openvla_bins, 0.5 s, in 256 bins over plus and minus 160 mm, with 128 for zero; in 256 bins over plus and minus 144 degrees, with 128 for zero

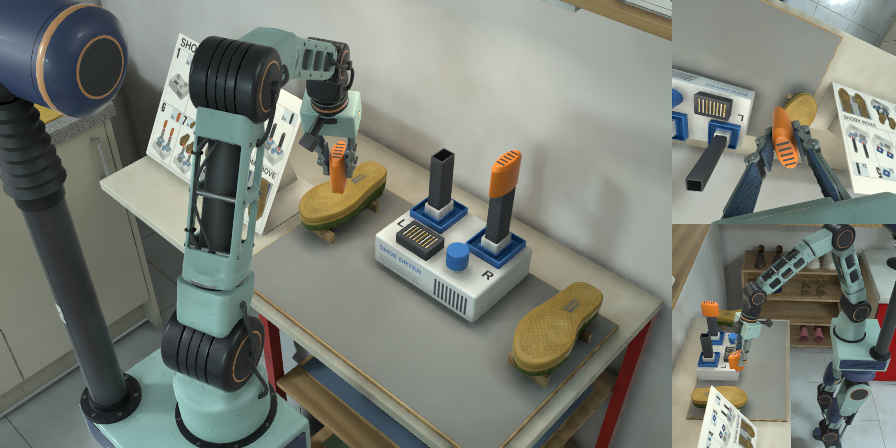R 4 -110 1539, 8 53 84, -98 -12 17, 30. Base. Camera 1187, -3 -74 -67

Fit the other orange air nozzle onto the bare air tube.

217 81 98 128 141 139 45 128 128 128
